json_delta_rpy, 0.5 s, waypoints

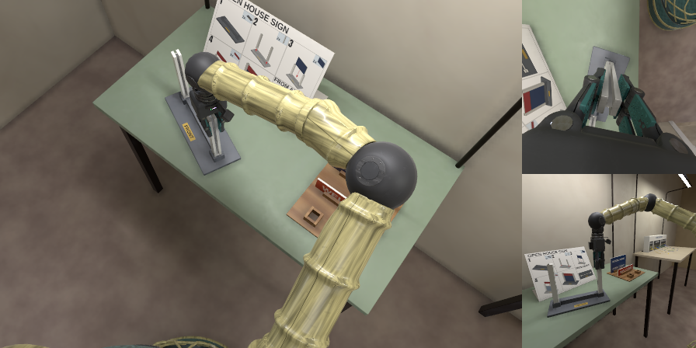R 777 -89 198, 0 0 -100, -50 86 0, 23. Camera 162 -236 1237, 41 0 -91, 5 -100 2

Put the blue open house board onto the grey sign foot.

{"arm": {"position": {"x": -0.1, "y": 0.3, "z": 9.4}, "grip": 0.48}}
